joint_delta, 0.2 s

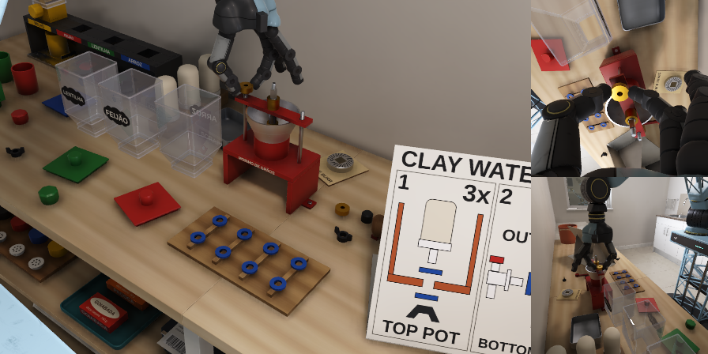R joints -24 38 -11 89 9 54 29, 765 203 222, 0 0 -100, 95 -32 0, 23, tips 0 -24 176, 30 99 174, 0 22 177, -30 100 174. Torso joints 494. Camera 22 -457 728, 62 51 -59, 64 -76 2

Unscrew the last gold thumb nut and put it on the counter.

R500497499500499503500485t500514495i500497501m500482493r500499501
